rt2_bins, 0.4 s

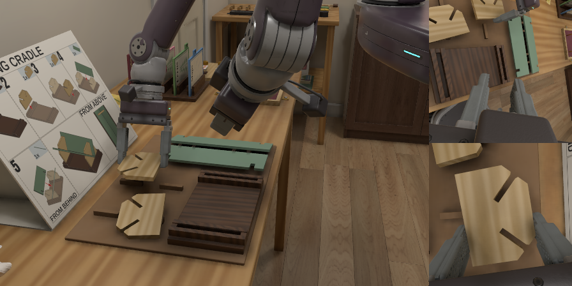R 575 -148 53, 12 33 -94, 96 -26 3, 77. L 444 84 228, 12 -73 -67, -60 -59 54, 30. Base. Camera 567 754 487, -14 -90 -41, -99 15 0

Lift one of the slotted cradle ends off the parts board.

0 117 145 149 130 100 170 73 129 126 129 126 132 133 174 128 128 128
